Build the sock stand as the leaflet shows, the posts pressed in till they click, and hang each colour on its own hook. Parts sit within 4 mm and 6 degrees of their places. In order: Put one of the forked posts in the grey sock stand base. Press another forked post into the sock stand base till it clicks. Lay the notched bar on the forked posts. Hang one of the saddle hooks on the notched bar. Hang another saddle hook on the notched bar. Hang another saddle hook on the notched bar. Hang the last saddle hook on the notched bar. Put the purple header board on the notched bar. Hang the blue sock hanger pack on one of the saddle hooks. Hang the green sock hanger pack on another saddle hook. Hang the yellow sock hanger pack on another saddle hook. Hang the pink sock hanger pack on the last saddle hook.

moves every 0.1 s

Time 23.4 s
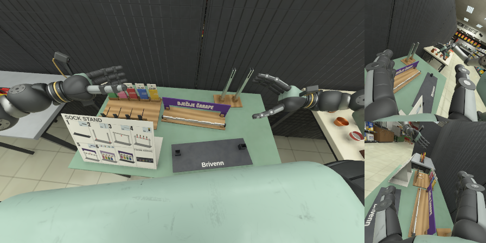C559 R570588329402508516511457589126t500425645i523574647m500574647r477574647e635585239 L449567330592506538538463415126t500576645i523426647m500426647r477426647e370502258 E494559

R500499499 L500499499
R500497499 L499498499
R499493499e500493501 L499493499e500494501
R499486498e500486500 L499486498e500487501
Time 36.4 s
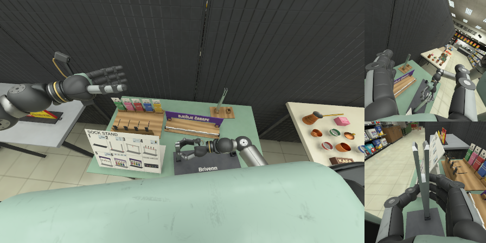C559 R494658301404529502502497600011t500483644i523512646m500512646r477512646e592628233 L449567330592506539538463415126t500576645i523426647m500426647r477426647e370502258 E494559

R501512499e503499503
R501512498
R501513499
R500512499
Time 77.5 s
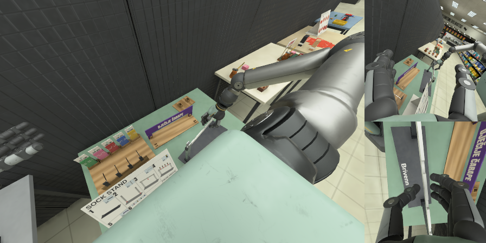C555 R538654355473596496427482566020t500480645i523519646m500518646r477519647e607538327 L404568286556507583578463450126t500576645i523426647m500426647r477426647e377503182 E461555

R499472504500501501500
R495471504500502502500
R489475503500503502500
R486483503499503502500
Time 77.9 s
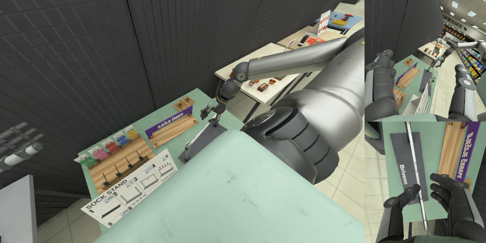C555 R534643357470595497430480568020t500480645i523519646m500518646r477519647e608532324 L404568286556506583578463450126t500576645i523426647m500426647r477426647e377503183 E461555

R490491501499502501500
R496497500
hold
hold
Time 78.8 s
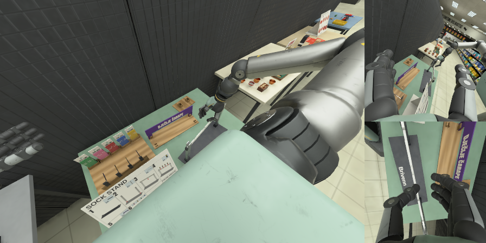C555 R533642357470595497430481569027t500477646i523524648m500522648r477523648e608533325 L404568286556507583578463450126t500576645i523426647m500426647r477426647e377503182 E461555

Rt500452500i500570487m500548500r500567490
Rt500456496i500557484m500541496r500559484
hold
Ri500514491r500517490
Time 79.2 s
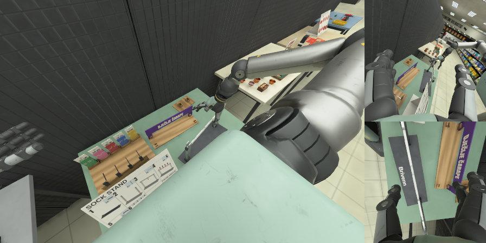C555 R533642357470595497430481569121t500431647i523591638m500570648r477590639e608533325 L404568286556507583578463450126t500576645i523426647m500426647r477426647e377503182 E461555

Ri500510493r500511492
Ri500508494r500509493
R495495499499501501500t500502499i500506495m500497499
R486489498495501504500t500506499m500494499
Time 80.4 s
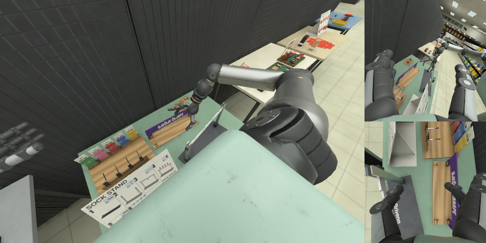C555 R494645351450581470437489577086t500444645i523599632m500548647r477602629e594570338 L404569286556507583578463450126t500576645i523426647m500426647r477426647e377503182 E461555

R453518486491501507500t500509500m500488500
R453520486492501506500t500509500m500488500
R454522485492502506500t500509500m500488500
R456524483492502506500t500509500m500488500
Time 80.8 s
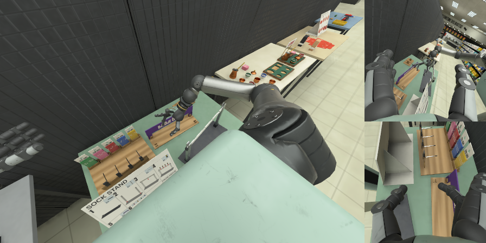C555 R473654345442572461439494579064t500452645i523599632m500534647r477602629e580587341 L404569286556507583578463450126t500576645i523426647m500426647r477426647e378503182 E461555

R459525481494501505500t500509500m500488500
R461527479495501504500t500509500m500488500
R463530478495501504500t500510500m500495500
R466532476495501504500t500511500m500495500
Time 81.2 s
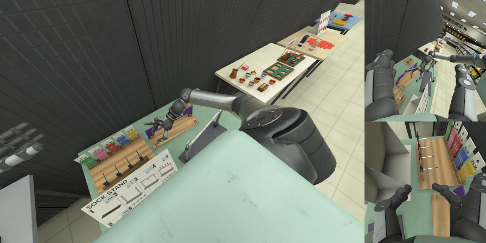C555 R455665337437563455440498580041t500462645i523599632m500521647r477602629e567600339 L404569286556507583578463450126t500576645i523426647m500426647r477426647e378503182 E461555

R469533474496501503500t500512500
R475532474497501502500t500512500
R479530474498500502500
R485524479t500508498i500502498m500486495r500498502
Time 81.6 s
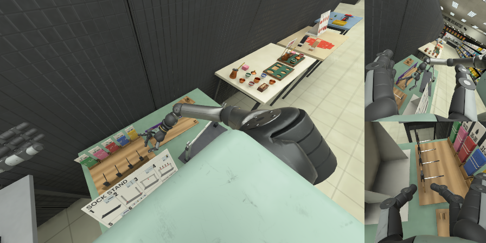C555 R443679325435558451440500580027t500474645i523599632m500519647r477602629e556611334 L404569286556507583578463450126t500576645i523426647m500426647r477426647e378503182 E461555

R491515486500501501500t500501500i500503497m500500499r500501500
R496506493t500503500m500502500
R500501498t500503500i500503498
R501499500500500500500t500503500
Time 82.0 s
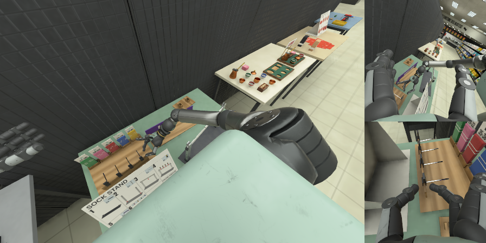C555 R440684322434558452441500581022t500478645i523599633m500517646r477602630e553613332 L404569286556506583578463450126t500576645i523426647m500426647r477426647e378503182 E461555

Ri500504496
hold
Ri500502498
hold
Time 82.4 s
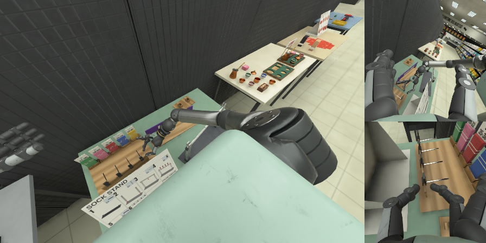C555 R440684322434558452441500581021t500480645i523603629m500518646r477602630e553613332 L404569286556506583578463450126t500576645i523426647m500426647r477426647e378503182 E461555

hold
hold
R502499499
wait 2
R501499500
R500500499
R496503496499499501500
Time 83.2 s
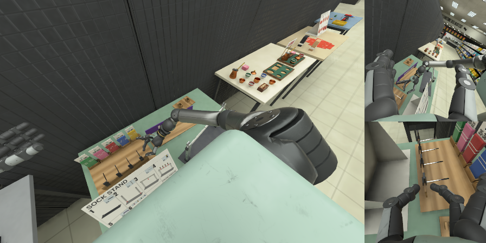C555 R440684322434558452441500581021t500480645i523603629m500518646r477602630e553613332 L404569286556506583578463450126t500576645i523426647m500426647r477426647e378503182 E461555

R491506491498499501500
R488508489499499501500
R489509489
R490508489
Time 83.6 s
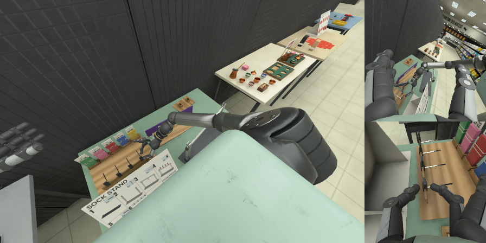C555 R435687318434556450440500580021t500480645i523603629m500518646r477602630e548616330 L404569286556506583578463450126t500576645i523426647m500426647r477426647e378503182 E461555

R493507490
R497504494
R499502498
hold
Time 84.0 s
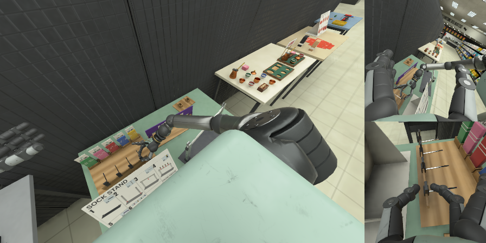C555 R433689315434556450440501580021t500480645i523603629m500518646r477602630e545617329 L404569286556506583578463450126t500576645i523426647m500426647r477426647e378503182 E461555

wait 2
Rt500503500m500498500
Rt500504500m500496500
Rt500504500
Rt500504500m500496500
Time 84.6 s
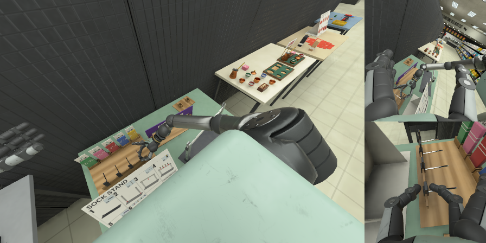C555 R433689315434556450440500580015t500482645i523603629m500515646r477602630e545617329 L404569286556506583578463450126t500576645i523426647m500426647r477426647e378503182 E461555

Rt500504500m500496500
Rt500504500m500496500
Rt500504500m500496500
Rt500504500m500496500
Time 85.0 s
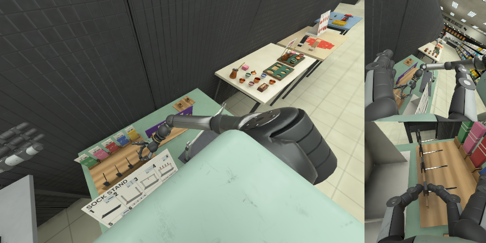C555 R433689315434556450440500580007t500487645i523603629m500511646r477602630e545617329 L404569286556506583578463450126t500576645i523426647m500426647r477426647e378503182 E461555

Rt500504500m500496500
Rt500504500m500496500
Rt500502499i500499501m500496498
Rt500506497i500496504m500489495r500498501
Rt500510495i500494505m500483491r500495504
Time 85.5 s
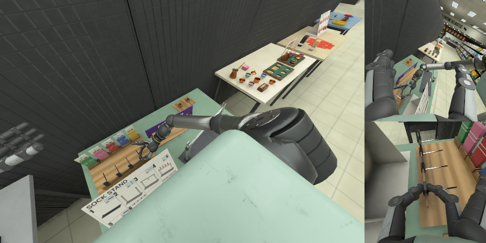C555 R433689315434556450440500580002t500489645i523602630m500509646r477601631e545617329 L404569286556506583578463450126t500576645i523426647m500426647r477426647e378503182 E461555

Rt500511494i500494505m500482491r500493506
R501493499t500512494i500494505r500494505
R501483499t500511495i500494505r500496503e505495507
R502471500i500493505r500496503
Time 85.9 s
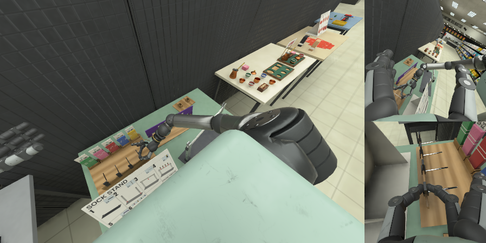C555 R433686315434556450440500580000t500490644i523595635m500508646r477592638e547616330 L404569286556506583578463450126t500576645i523426647m500426647r477426647e378503182 E461555

R504459501
R508451503499500500500
R512448505i500495503
R515448506i500494503
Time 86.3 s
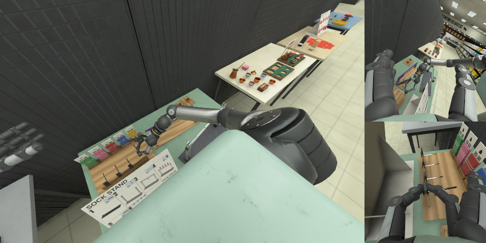C555 R436667317434556450440501580000t500490644i523589640m500508646r477590640e555611334 L404569286556506583578463450126t500576645i523426647m500426647r477426647e378503182 E461555

R517446507
R517446507i500495503r500499500
R517447507i500495502
R517447507e516476513
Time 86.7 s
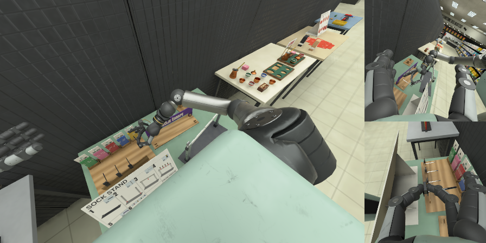C555 R443643320434556450440501580000t500490644i523582643m500508646r477588640e563602339 L404569286556506583578463450126t500576645i523426647m500426647r477426647e378503182 E461555

R516449506r500496502
R514454506i500498501r500494503
R512461505
R507475502r500495503
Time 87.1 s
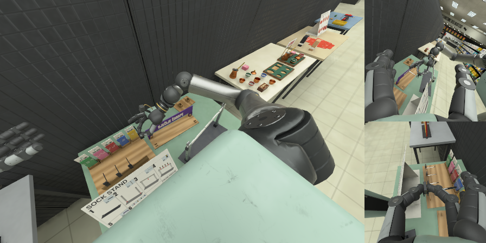C555 R449624323434556450440501580000t500490644i523579645m500508646r477583643e569593343 L404569286556506583578463450126t500576645i523426647m500426647r477426647e378503182 E461555

R503489500r500495502
R501497500
hold
hold
